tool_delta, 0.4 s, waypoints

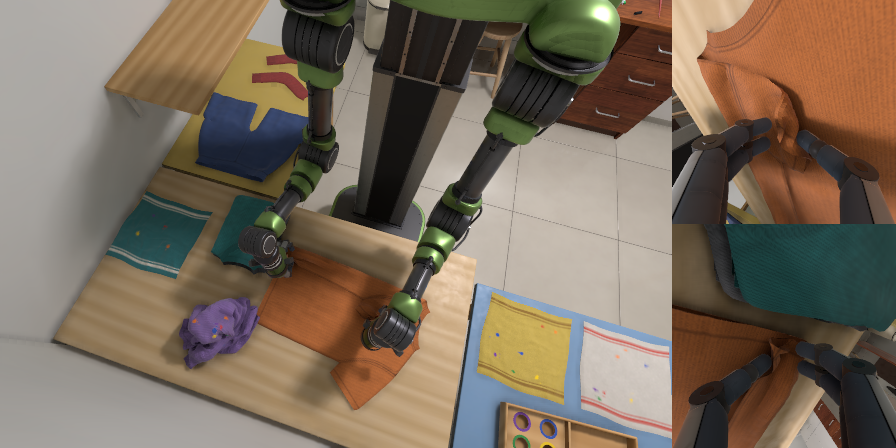R -136 1049 348, 18 88 44, -17 -42 89, 27, tips 0 -22 145, 12 21 146, -12 22 146. L 141 1045 152, 19 88 44, -67 44 -60, 27, tips 0 22 145, 12 -22 147, -12 -22 146. Base. Camera 1081, 1 91 40, 100 -1 0

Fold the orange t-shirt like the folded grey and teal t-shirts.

R500501499508504500501t500500500i500500500m500500500 L500500500492503501499t500500500i500499500m500500500 B500500500
